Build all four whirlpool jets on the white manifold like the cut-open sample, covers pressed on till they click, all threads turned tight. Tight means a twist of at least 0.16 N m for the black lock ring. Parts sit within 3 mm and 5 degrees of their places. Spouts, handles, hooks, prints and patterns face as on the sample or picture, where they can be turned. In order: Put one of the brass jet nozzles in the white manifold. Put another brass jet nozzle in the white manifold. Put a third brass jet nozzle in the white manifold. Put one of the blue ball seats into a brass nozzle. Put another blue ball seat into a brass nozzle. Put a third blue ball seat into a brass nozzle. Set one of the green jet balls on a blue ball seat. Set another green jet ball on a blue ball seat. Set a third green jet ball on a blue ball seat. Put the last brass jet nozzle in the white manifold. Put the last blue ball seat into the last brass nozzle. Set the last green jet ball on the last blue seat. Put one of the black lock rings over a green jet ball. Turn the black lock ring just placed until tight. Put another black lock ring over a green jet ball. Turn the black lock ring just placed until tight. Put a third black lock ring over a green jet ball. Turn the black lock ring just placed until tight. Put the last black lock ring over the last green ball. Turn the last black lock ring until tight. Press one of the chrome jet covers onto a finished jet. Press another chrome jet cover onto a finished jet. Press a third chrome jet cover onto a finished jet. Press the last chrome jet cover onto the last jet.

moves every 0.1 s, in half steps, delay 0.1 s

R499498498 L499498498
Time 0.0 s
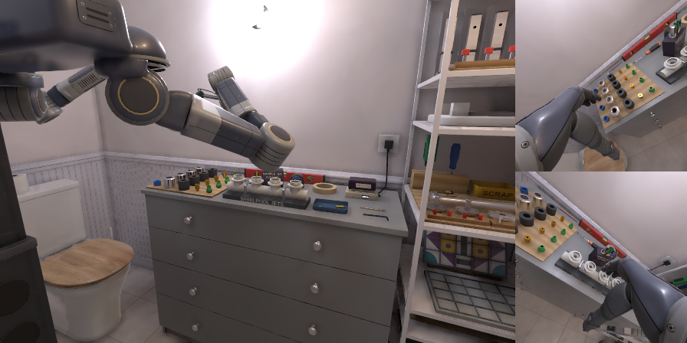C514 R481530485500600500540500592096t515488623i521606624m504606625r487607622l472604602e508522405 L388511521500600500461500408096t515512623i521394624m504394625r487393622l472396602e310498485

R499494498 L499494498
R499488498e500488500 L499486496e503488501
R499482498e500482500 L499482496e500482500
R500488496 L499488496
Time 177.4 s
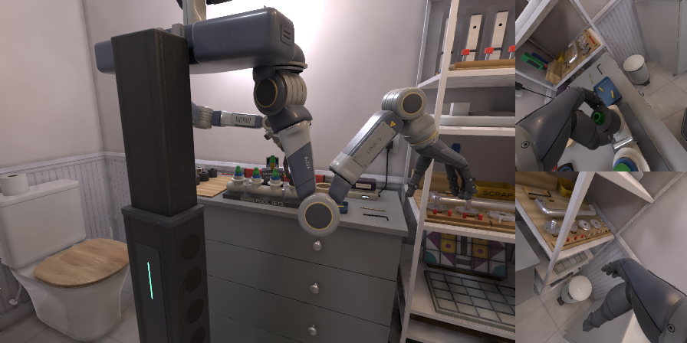C514 R606549402499600500600501503096t515488623i521606624m504606625r487607622l472604602e535558393 L537566507500600501413499550045t516483624i524423625m506423625r490459557l478459552e441511536

L496500500498588501500r500499499e566506475
L496500500500598500500
L497500499500602500500
L497498499498588501500
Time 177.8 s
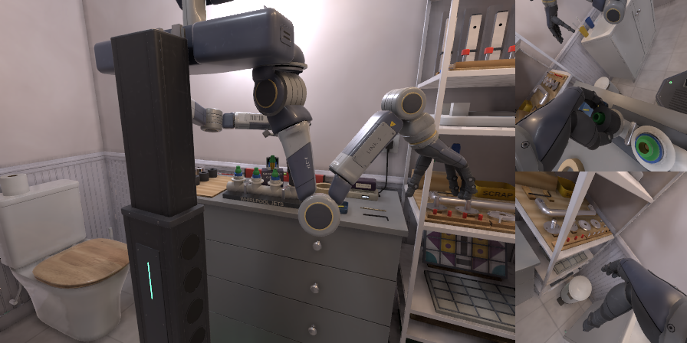C514 R606549402500600500600500503096t515488623i521606624m504606625r487607622l472604602e535559393 L537566507500600500465500594045t516483624i524423625m506423625r490458556l478458551e458511528

L496498500499566503500
L495498498501536502500e544480471
hold
hold
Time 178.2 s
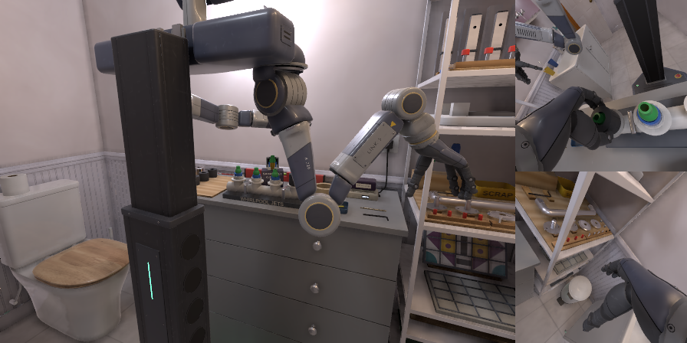C514 R607549402499600500600501503096t515488623i521606624m504606625r487607622l472604602e535558393 L537566507500600500505500600045t516483624i524423625m506423625r490458556l478458551e468507522

hold
L497498499500498500500t500490499i499506499m500506499
L497498499500496500500t500497500i500502500m500502500
L496498500500496500500t500501500i500499500m500499500
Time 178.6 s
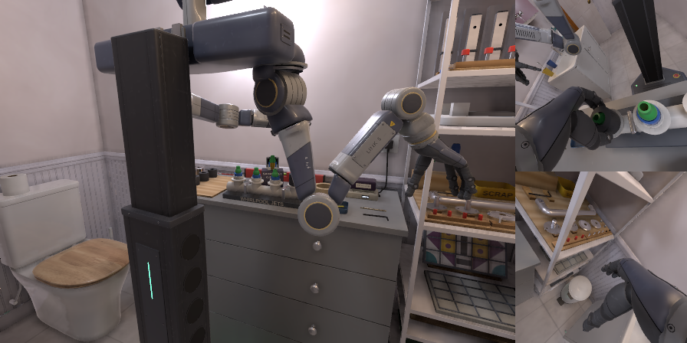C514 R606549402499600500600501503096t515488623i521606624m504606625r487607622l472604602e535558393 L537566507500600500504500600045t515484624i524423625m506423625r490458556l478458551e467507523

Lt501502500i500498500m500498500
L497500499500494500500t501503500i500497500m500497500
L497500499500484500500t501504500i500496500m500496500
L497498499500464500500t500504500i500496500m500496500r500500503l500502504
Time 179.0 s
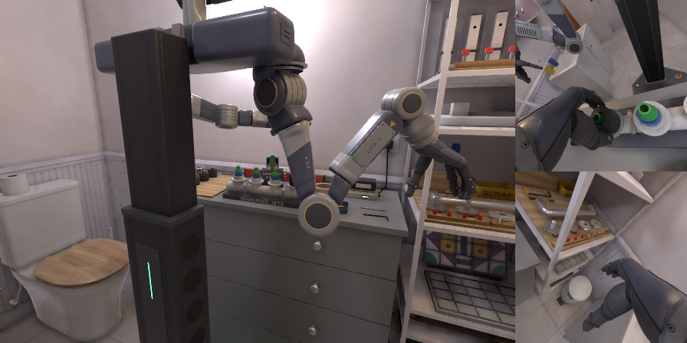C514 R606549402499600500600501503096t515488623i521606624m504606625r487607622l472604602e535558393 L537566507500600500499500600051t515486624i524420625m506420625r490458556l478458551e465508524

L496498497500440500500r500501504l500501503
L496498500500416500500r500500505l501502506e415518545
L496498500499402498500r500501504l501500503
L496498497499406498500r499500503l500500503e421500534
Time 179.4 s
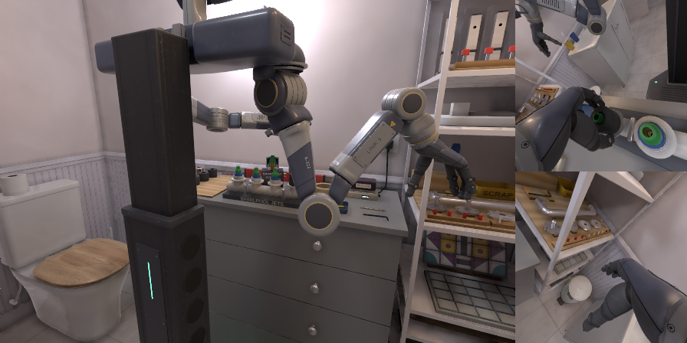C514 R606549402499600500600501503096t515488623i521606624m504606625r487607622l472604602e535559393 L537566507499600500458499591058t515489624i524417625m506417625r490458560l478460555e453511531

L498496496499416498500l500500502
L498498496500422500500r500500502
L496500497500426500500e474486511
L497498499500428500500r500500502l501500501
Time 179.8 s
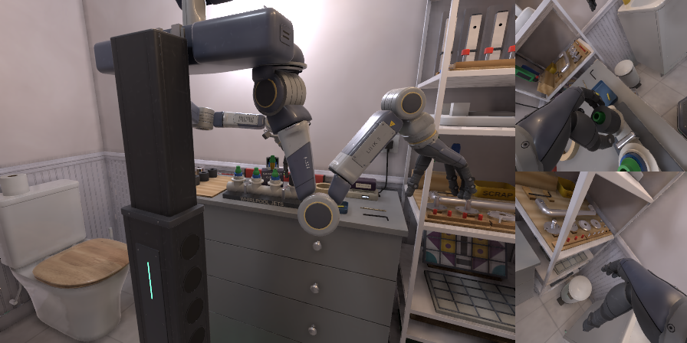C514 R606549402499600500600501503096t515488623i521606624m504606625r487607622l472604602e535559393 L537566507499600501408499539058t515490624i524417625m506417625r490459564l478460558e438509537

L497498499497430499500r500501501
L497498499499428498500r500501501
L497500499500426500500r500501501e525506492
L499498498500420500500
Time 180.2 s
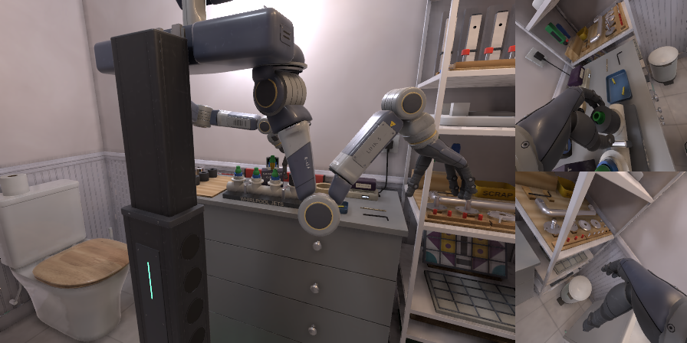C514 R606549402499600500600500503096t515488623i521606624m504606625r487607622l472604602e535559393 L537566507500600500401500486058t515490624i524417625m506417625r490459565l479460559e440508537

L499498498500406500500e561520474
L500500500500396500500e581518461
L500498500500392500500
L497500499501400502500e585514446
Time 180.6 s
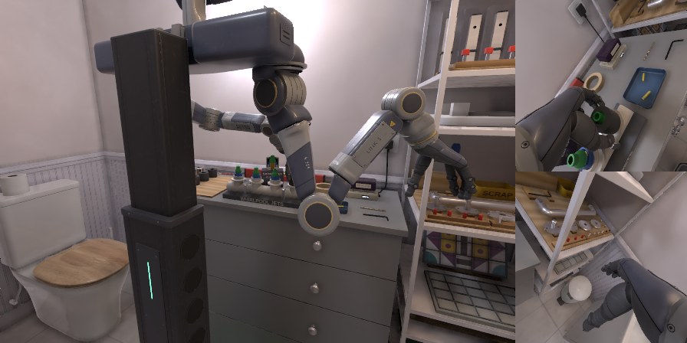C514 R606549402500600500600500503096t515488623i521606624m504606625r487607622l472604602e535558393 L537566507500600499428500431058t515490624i524417625m506417625r490460566l479460559e451511532

L496500500501418502500
L496500500501442502500
L495500498501472502500
hold
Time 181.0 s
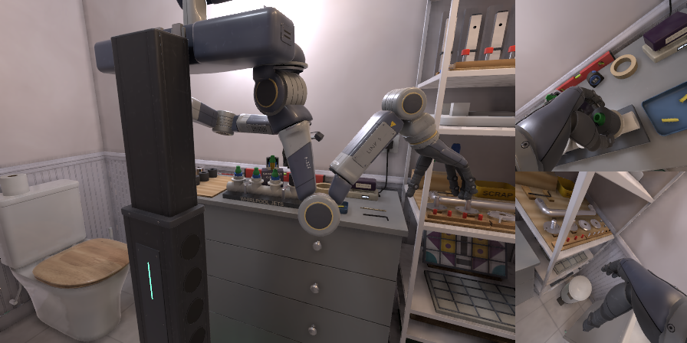C514 R607549402499600500600501503096t515488623i521606624m504606625r487607622l472604602e535558393 L537566507500600500484500401058t515490624i524417625m506417625r490460566l479460559e466514521

hold
hold
L497500499500504500500t500495500i500505500m500505500
L497500499500506500500
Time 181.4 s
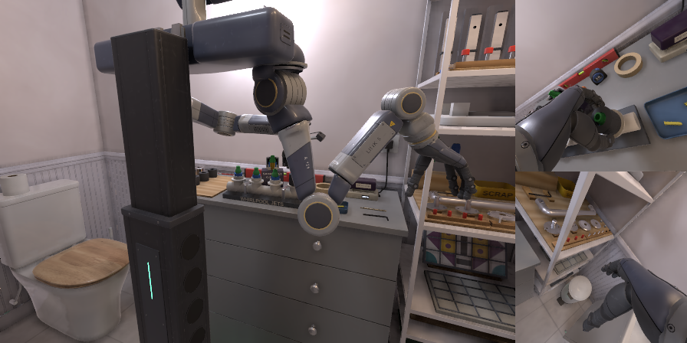C514 R606549402499600500600501503096t515488623i521606624m504606625r487607622l472604602e535558393 L537566507500600500484500401058t515490624i524417625m506417625r490460566l479460559e466514521

Lt500495500i500505500m500505500
L497498499499502498500t500496500i500505500m500505500
L497498499499506498500t500501500i500505500m500505500
L497498499500516500500t500498500i500501500m500501500
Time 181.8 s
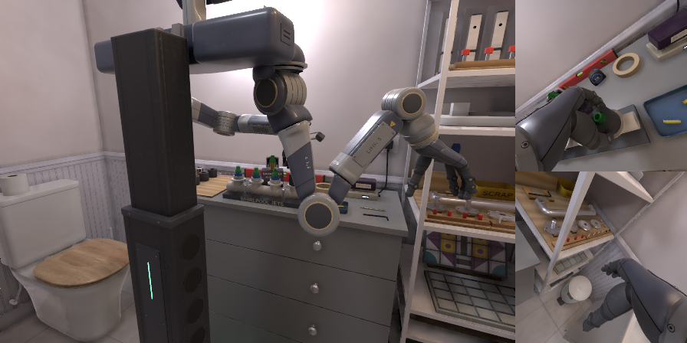C514 R606549402499600500600501503096t515488623i521606624m504606625r487607622l472604602e535558393 L537566507500600500481500402048t516486625i524423626m506423626r490460566l479460559e465514522

L497498499500538500500t500490499i499504500m500503499r500500498l500500499e476490523
L496498497500558500500t500482497i499507499m500506498r500500497l500500497
L497498499500574500500t500480496i499509498m500508497r500500497e442488541
L497498499500584500500t500480496i499511498m500511497r500500497l501500498
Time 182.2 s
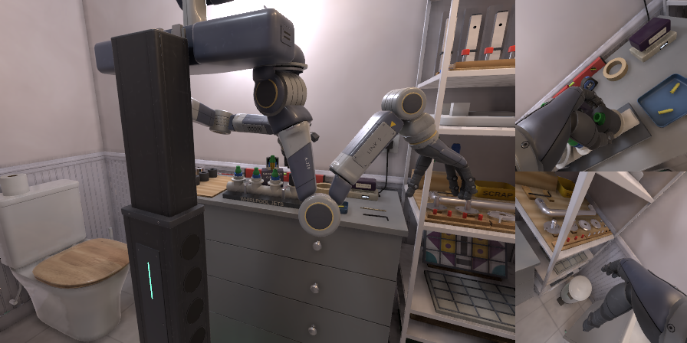C514 R606549402499600500600501503096t515488623i521606624m504606625r487607622l472604602e535559393 L537566507500600500450500414045t516484624i524423626m506423625r490460564l479460557e456512529

L496498500499586498500r500500497l501499498e429480541
L497498499499586498500l501499498
L496498497500586500500t498481497r500500497l500500498
L497498495500586500500t495480496m500509498l500500498e458474519
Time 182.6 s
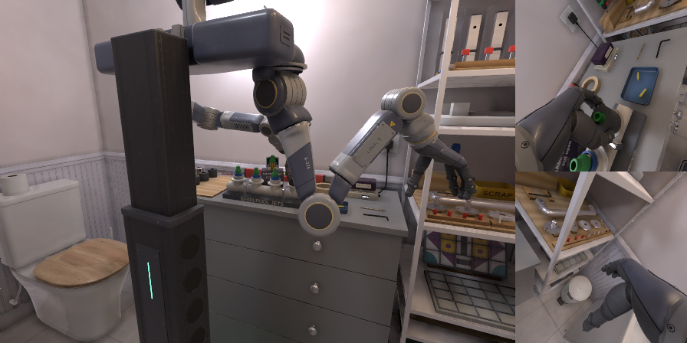C514 R606549402500600500600500503096t515488623i521606624m504606625r487607622l472604602e535559393 L537566507499600500407500462045t519484624i523423625m506425625r490460561l479460555e442508536

L497500495499580498500t494481496i500512498r500499497l500500498e476464514
L497498495499572498500
L496498497500566500500t490482496l500499498
L496498502500560500500
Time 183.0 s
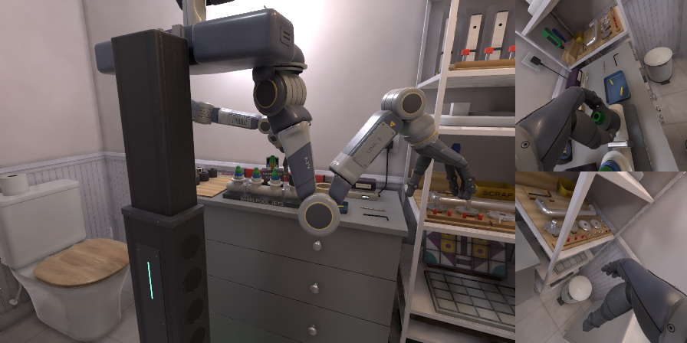C514 R606549402499600500600501503096t515488623i521606624m504606625r487607622l472604602e535559393 L537566507500600500401500512043t522482624i524424625m504424625r490459558l479460552e439504538

L497498504499546498500t486482496i499509498m502510497r500499499
L498498510499524498500
Lt484483496i500505499m502511497r499499499
hold
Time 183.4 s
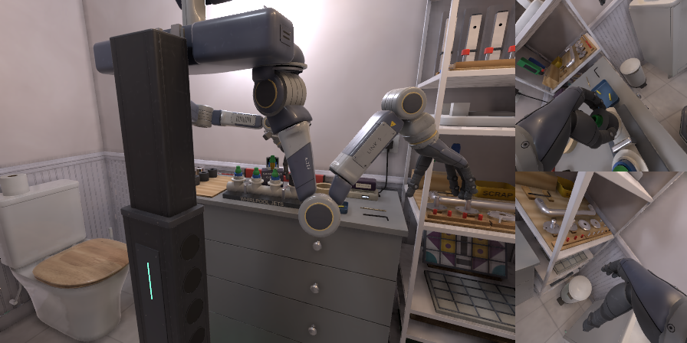C514 R606549402500600500600500503096t515488623i521606624m504606625r487607622l472604602e535559393 L537566505501600499410501543040t524481624i524428625m505424625r490458557l478459551e439508537

hold
Lt492491499i500503500m501507499r500499500
L499500512503502501500t499498500i499500500m499501500r501500500
Lt500501500i500498500m499499500
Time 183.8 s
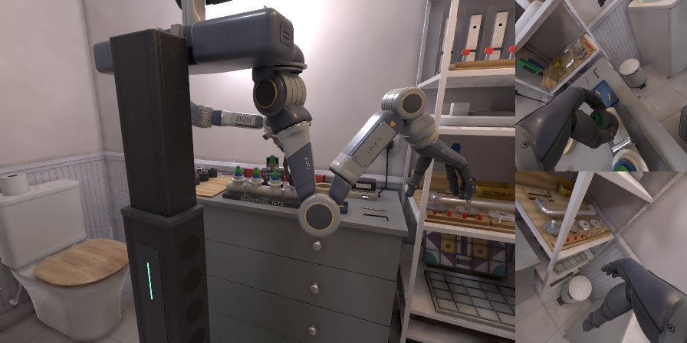C514 R606549402500600500600500503096t515488623i521606624m504606625r487607622l472604602e535559393 L537566505501600499410501543040t524481624i524428625m507424626r490458556l478459551e439508537

L499502512t499503500i500497500m499498500
Lt498504500i500497500m500497500
L497498504t497506500i499494500m500494500r499501501l500501501
L496486500t493512500i499487500m500490499r499501502l501503503
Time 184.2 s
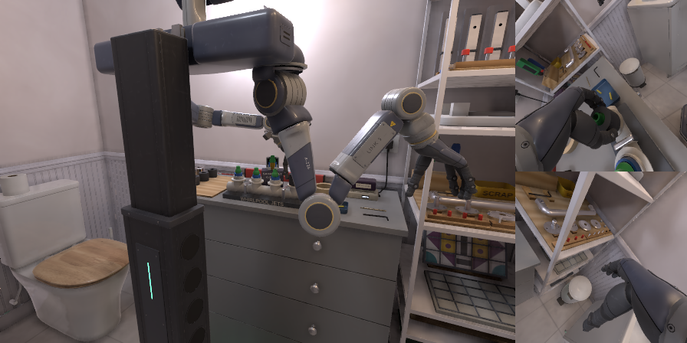C514 R607549402499600500600501503096t515488623i521606624m504606625r487607622l472604602e535559393 L537566507500600500410500544049t525485624i525422625m505420626r491458556l478459551e439508537

L495472498500498500500t493510500i499487500r500501506l500502505e500480504
L489456501500486500500t494506500i500494500m501495500e491464509
L479444508500474500500t496501500l500500503e481454512
L456446520500472500500r500500502
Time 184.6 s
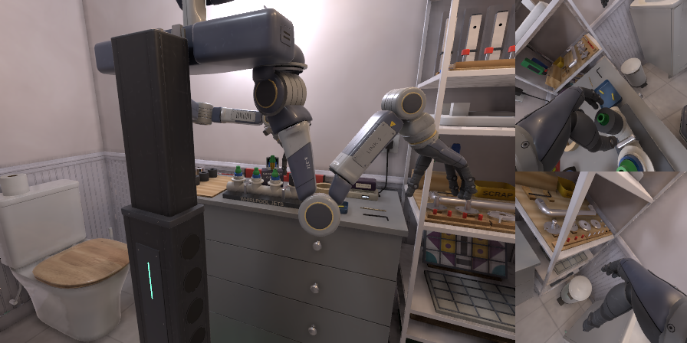C514 R606549402499600500600501503096t515488623i521606624m504606625r487607622l472604602e535559393 L536561507500600500408500540069t518495624i524410625m506412625r490460562l478461555e438503538

L432458534500472500500r500500502l501500502
L414472543500470500500e409474510
L407486547500470500500r500500502l500500502e401478503
L407496547500470500500e399486495
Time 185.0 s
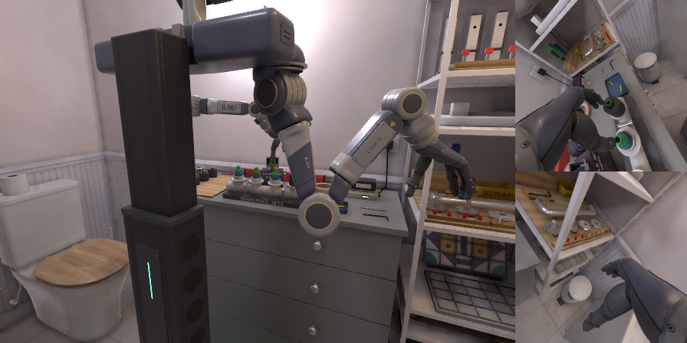C514 R606549402499600500600501503096t515488623i521606624m504606625r487607622l472604602e535558393 L523551514501600500402500518069t516495624i524411625m506411626r490459564l479461558e423495541

L409500546498470501500r500500502e400490488
L408504549499472503500e407494480
L408508549501472502500e405498472
L407512547500470500500e408502464
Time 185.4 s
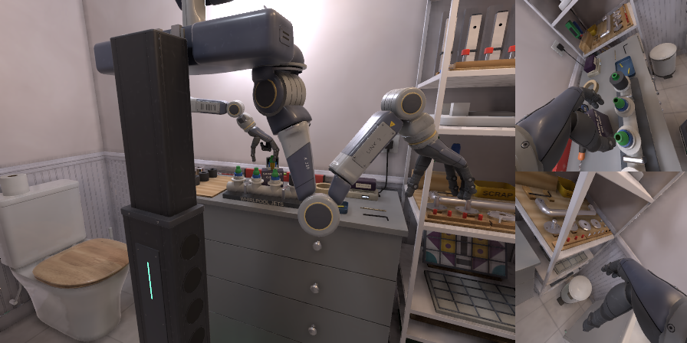C514 R606549402500600500600500503096t515488623i521606624m504606625r487607622l472604602e535558393 L500551527500600500400500492069t516495624i524411625m506411626r490460566l478461559e394493537

L407514547500470500500e414500458
L409516546501472502500
L409516546501472502500
L410518548500472500500e429506444
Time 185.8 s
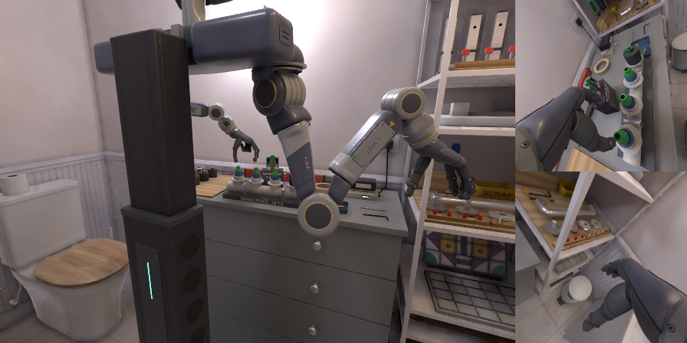C514 R606549402500600500600500503096t515488623i521606624m504606625r487607622l472604602e535559393 L480555537500600500405500470069t516495624i524411625m506411626r490459566l478461559e375494526

L412520547500470500500e435502443
L411522545500470500500e444500443
L411522545501472502500
L410522548501472502500
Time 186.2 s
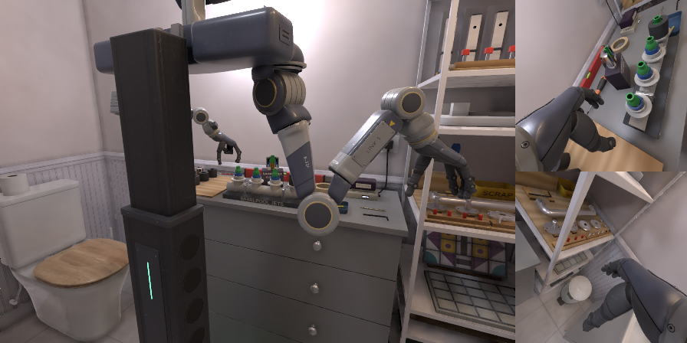C514 R606549402500600500600500503096t515488623i521606624m504606625r487607622l472604602e535559393 L460560548501600500414501449069t516495624i524411625m506411626r490459566l478461559e362495513

L412524547500470500500
L412526547500470500500e472508454
L413528544500470500500e476504458
L413530544501470502500
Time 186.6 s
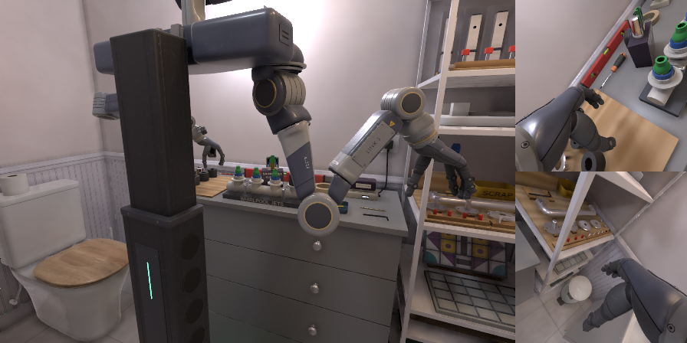C514 R606549402500600500600500503096t515488623i521606624m504606625r487607622l472604602e535558393 L440565559501600500428500431069t516495624i524411625m506411626r490459566l478461559e354497502

L414530543501470502500
L422532540500472500500
L432532534500472500500e493514481
L454526524501476502500e497514490
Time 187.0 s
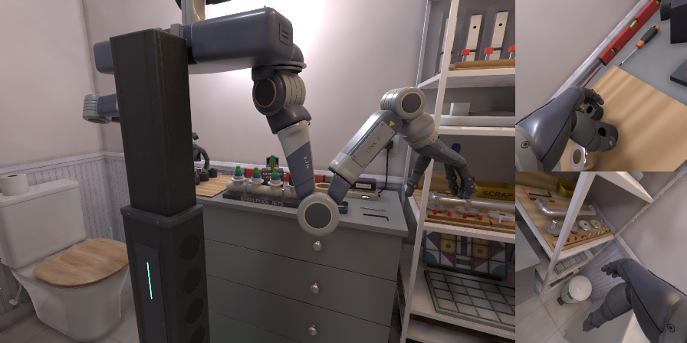C514 R606549402500600500600500503096t515488623i521606624m504606625r487607622l472604602e535558393 L424572567500600500443500418069t516495624i524411625m506411626r490459566l478461559e352500496

L475518513500482500500
L490508503500490500500
L497500499
hold
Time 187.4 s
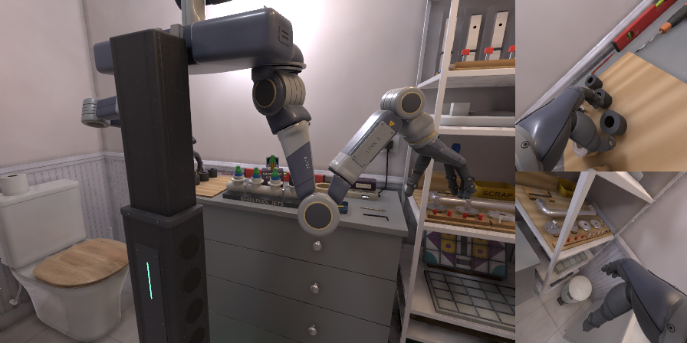C514 R606549402500600500600500503096t515488623i521606624m504606625r487607622l472604602e535559393 L417576571500600500455500410069t516495624i524411625m506411626r490459566l478461559e352503495

hold
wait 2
L501500497
L503500496
hold
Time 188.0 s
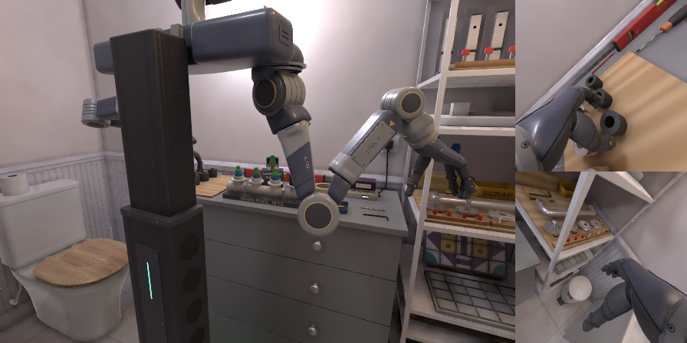C514 R606549402500600500600500503096t515488623i521606624m504606625r487607622l472604602e535559393 L417576571500600500455500411069t516495624i524411625m506411626r490459566l478461559e352503495

hold
hold
L498510496t499495500i500506500m500505500
L498524496
L499530498t500495500i500506500m500505500
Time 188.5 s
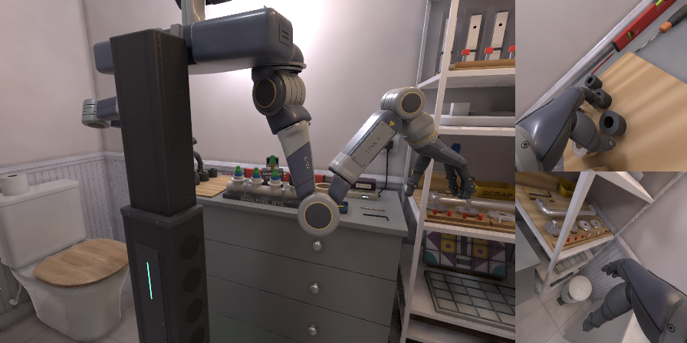C514 R606549402500600500600500503096t515488623i521606624m504606625r487607622l472604602e535559393 L418578571500600500455500411064t515493624i524414625m506414626r490459566l478461559e352505495

L501526497t500496500i500505500m500505500
L499520498t500496500i500505500m500505500
L499514498t500496500i500505500m500506499
Lt500496500i500505500m500506499
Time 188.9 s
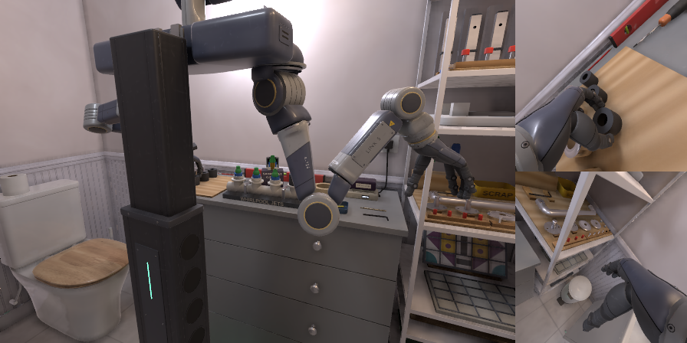C514 R606549402500600500600500503096t515488623i521606624m504606625r487607622l472604602e535559393 L418584571500600500455500411052t515487624i524421625m506420626r490459566l478461559e353509495

Lt500496500i500505500m500505500
Lt500501500i500505500m500499500
Lt500495500i499501500m500501500r500500499
Lt501489499i499503500m500504499r500500497l501499498
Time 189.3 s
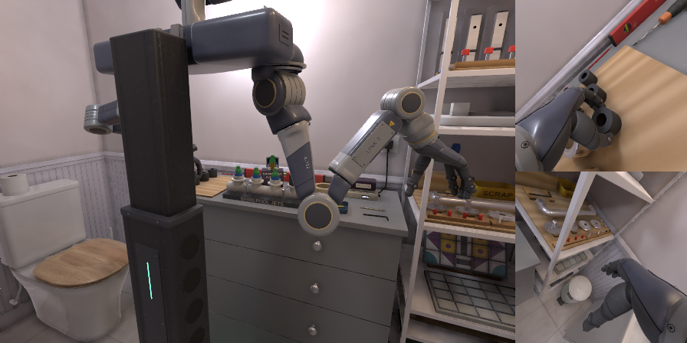C514 R606549402500600500600500503096t515488623i521606624m504606625r487607622l472604602e535559393 L418584571500600500455500411048t515487625i524425625m506423625r490459566l478461559e353509495

Lt501483498i499505499m500507498
L500486496500498500500t501486498r500500497l501499497
L502470495500496500500t501485497i499509498m500509498r499500497e496482500
L512448492500494500500t501485498l500500498
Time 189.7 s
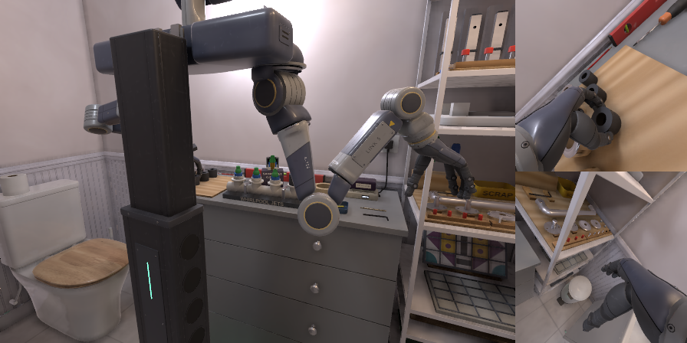C514 R606549402500600500600500503096t515488623i521606624m504606625r487607622l472604602e535559393 L418582571500600500456500410045t515484624i524424625m506424625r491459563l479460556e353507494

L528430484502494499500r500500497l500500498
L545424473500494500500m500507499l500500498
L558428464500494500500r500499497l500499498
L570436458500492500500e514484536
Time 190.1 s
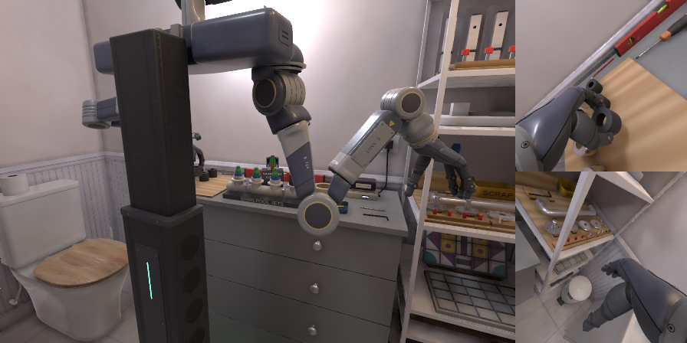C514 R606549402500600500600500503096t515488623i521606624m504606625r487607622l472604602e535559393 L425567567500600500460500408045t515485624i524425625m506424625r490460560l479460554e353503496

L576446455500492500500i500507499r500499498l500499498
L581454452500494500500
L585462450500494500500r500499498l500499498e544502569
L585468450498494501500e559498580
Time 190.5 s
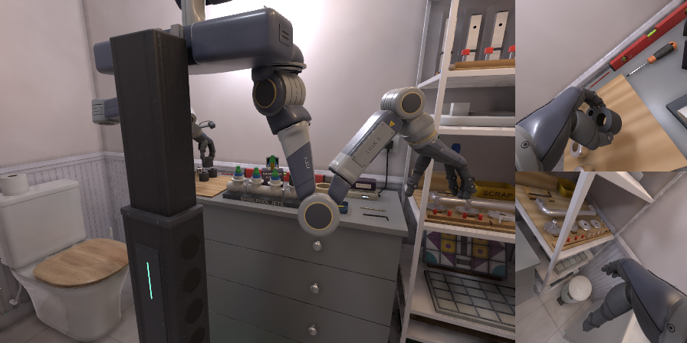C514 R606549402500600500600500503096t515488623i521606624m504606625r487607622l472604602e535559393 L440557558500600501465501406045t515485624i524425625m507424625r490458557l478459552e357502505

L586470449498492501500e571498587
L588474448500492500500e587496588
L588478448500494500500e600498582
L587482447500494500500e611504574
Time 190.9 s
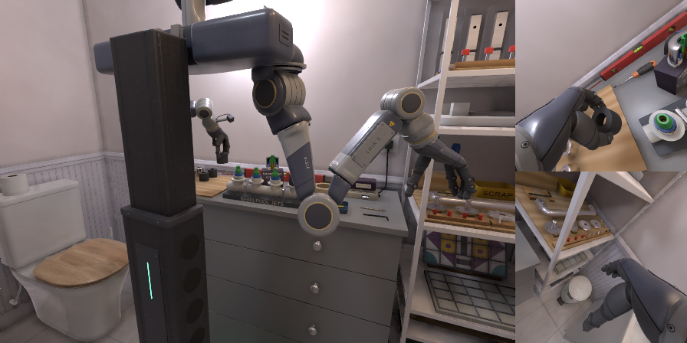C514 R606549402500600500600500503096t515488623i521606624m504606625r487607622l472604602e535559393 L460550547500600500470500405045t515485624i524425625m507424625r490458556l478458551e373502524

L587484447499492498500e622502564
L590486448500492500500e633498554
L590488448500494500500e640498537
L589492446500494500500e635494523
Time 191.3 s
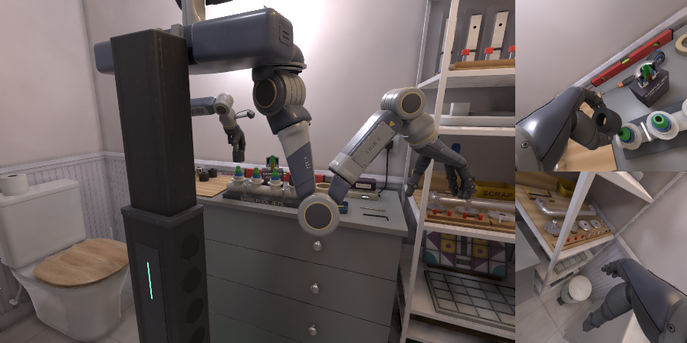C514 R606549402500600500600500503096t515488623i521606624m504606625r487607622l472604602e535559393 L483547535500600500476500403045t515485624i524425625m507424625r490458556l478458551e408502540

L589494446500494500500e632470512
L589498446500494500500e628448500
L587502447500494500500e622444488
L580506450499494498500e608460479
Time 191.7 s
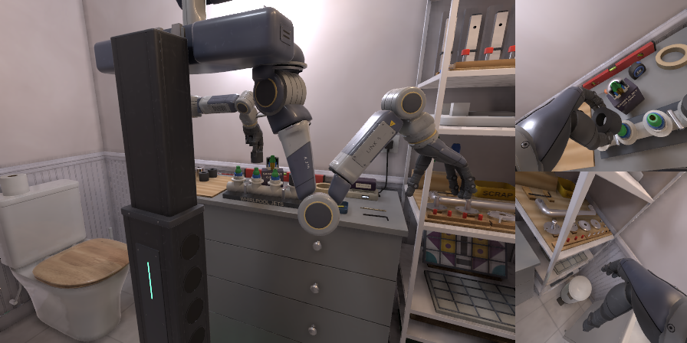C514 R606549402500600500600500503096t515488623i521606624m504606625r487607622l472604602e535558393 L503546523499600501481500402045t515485624i524425625m507424625r490458556l478458551e437493540

L569508458499494498500e587486474
L546510472499496498500e560506476
L523512484500496500500e534508487
Re502500499 L507508492
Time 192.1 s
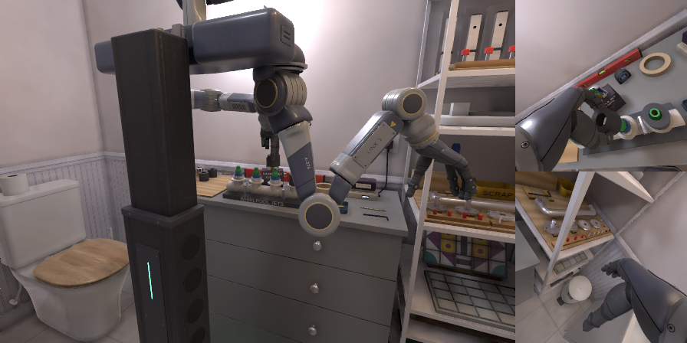C514 R607549402499600500600501503096t515488623i521606624m504606625r487607622l472604602e535558393 L516548516500600500485500401045t515485624i524425625m507424625r490458556l478458551e450491536

hold
hold
L496500500
hold
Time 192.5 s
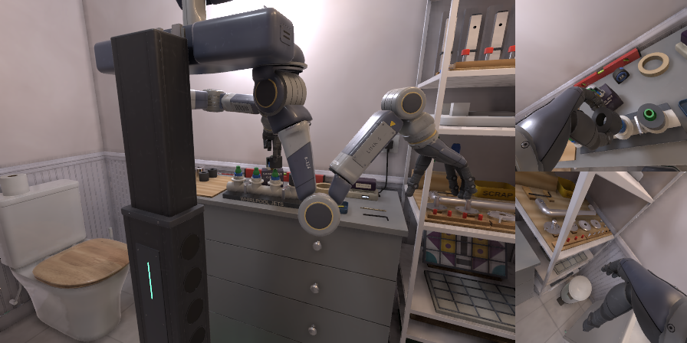C514 R606549402499600500600500503096t515488623i521606624m504606625r487607622l472604602e535559393 L517549515499600500487500401045t515485624i524425625m507424625r490458556l478458551e452491535

hold
hold
L496498500
hold
hold
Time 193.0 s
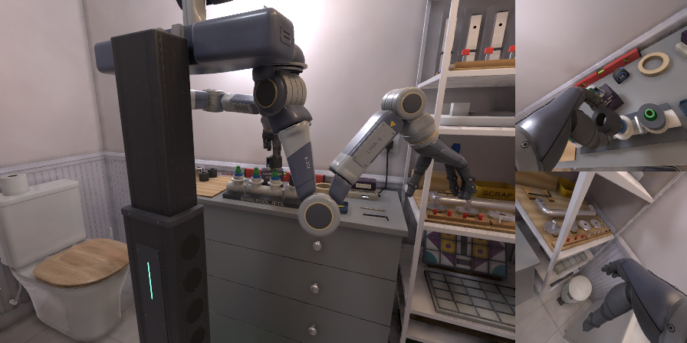C514 R606549402499600500600501503096t515488623i521606624m504606625r487607622l472604602e535559393 L517549515499600500486500401045t515485624i524425625m507424625r490458556l478458551e452491535

hold
L497514499
L496530500
L496538500499500498500
L496540502
